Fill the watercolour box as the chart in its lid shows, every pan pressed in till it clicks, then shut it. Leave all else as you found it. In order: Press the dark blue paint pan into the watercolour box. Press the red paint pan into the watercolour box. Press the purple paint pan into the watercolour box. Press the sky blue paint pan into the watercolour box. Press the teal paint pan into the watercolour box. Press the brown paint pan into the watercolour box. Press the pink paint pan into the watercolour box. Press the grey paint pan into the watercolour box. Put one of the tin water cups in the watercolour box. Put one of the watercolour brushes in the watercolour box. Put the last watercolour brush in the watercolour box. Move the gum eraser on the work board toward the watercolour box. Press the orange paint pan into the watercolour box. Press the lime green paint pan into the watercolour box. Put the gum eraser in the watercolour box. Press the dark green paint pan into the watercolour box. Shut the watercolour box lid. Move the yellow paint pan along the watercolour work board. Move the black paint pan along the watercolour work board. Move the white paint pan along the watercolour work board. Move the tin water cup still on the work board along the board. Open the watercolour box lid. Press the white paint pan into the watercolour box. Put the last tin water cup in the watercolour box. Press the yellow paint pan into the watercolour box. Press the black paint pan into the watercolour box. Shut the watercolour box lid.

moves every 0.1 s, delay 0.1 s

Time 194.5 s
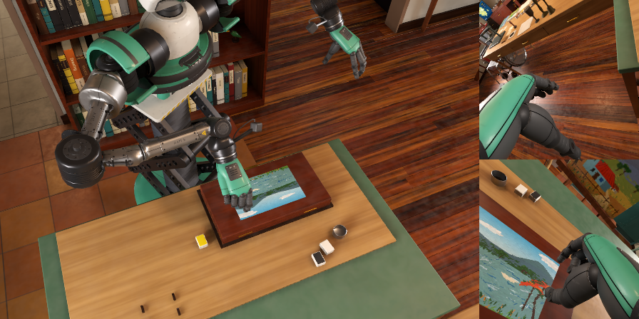C552 R506747406500600499544500410029t515516624i515577625m507543574r490540566l479539559e417688394 L587732522500600500419500558096t515512623i521394624m504394625r487393622l472396602e533687615

hold
hold
hold
hold
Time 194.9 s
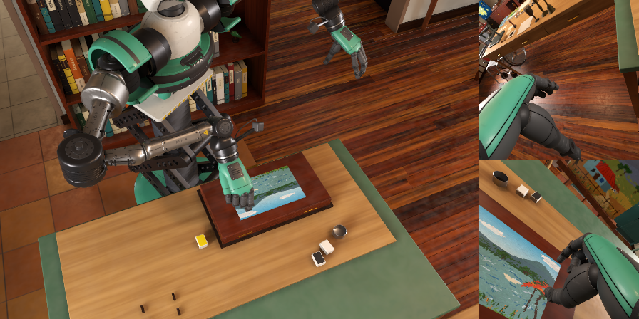C552 R506747406500600499544500410029t515516624i515577625m507543574r490540566l479539559e417688394 L587732522500600500419500558096t515512623i521394624m504394625r487393622l472396602e533687615

hold
R508499495t500496500i499505500
R517499488500501500500
R529499479i500504500
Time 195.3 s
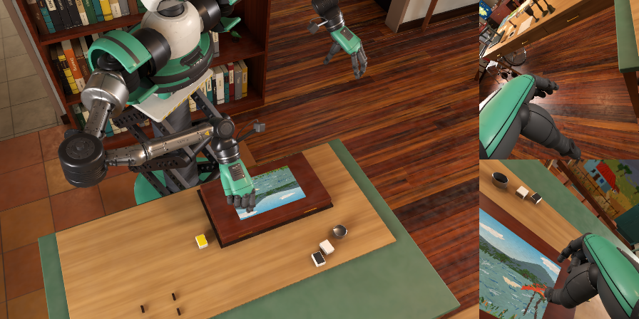C552 R509746404500600499543500410033t515514624i515581625m507543574r490540566l479539559e420688394 L587732522500600500419500558096t515512623i521394624m504394625r487393622l472396602e533687615

R539499473500501500500
R545499470500502500500e536498501
R546499469e537497503
R545498469500502499500e537498505
